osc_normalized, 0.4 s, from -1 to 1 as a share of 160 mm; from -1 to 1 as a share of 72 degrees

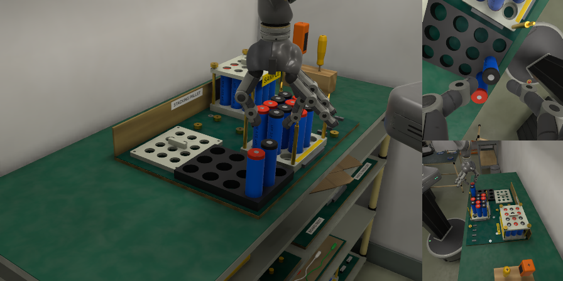R 369 249 192, -2 -3 -100, -64 -77 4, 44, tips 0 -35 176, 30 124 157, 0 32 178, -30 125 157. Base. Camera -393 843 623, 77 -45 -45, -50 -87 2

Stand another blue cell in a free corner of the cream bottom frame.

[-0.037, 0.033, -0.144, -0.001, -0.003, -0.004, 0.41, 0.000, 0.000, 0.000, 0.000, 0.000, 0.000, 0.000, 0.000, 0.000, 0.000, 0.000, 0.000, 0.000, 0.000, 0.000]
